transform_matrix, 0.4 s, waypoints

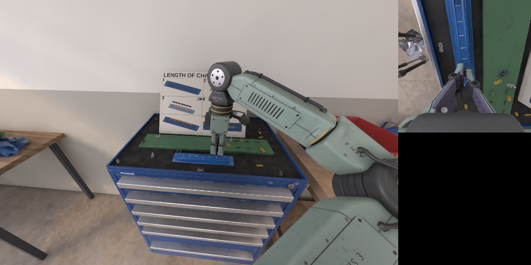R 616 -57 55, 0 1 -100, 98 -18 0, 3. Base. Head 1 32. Camera 245 2 361, 84 2 -54, 2 -100 0
matrix: 0.181 0.984 -0.004 0.616 0.984 -0.181 0.005 -0.057 0.004 -0.005 -1.000 0.055; gripper: 0.003
base: 0.000 0.000 0.000
head: 0.019 0.565

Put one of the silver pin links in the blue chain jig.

matrix: 0.077 0.997 -0.002 0.616 0.997 -0.077 0.002 -0.070 0.001 -0.002 -1.000 0.048; gripper: 0.000
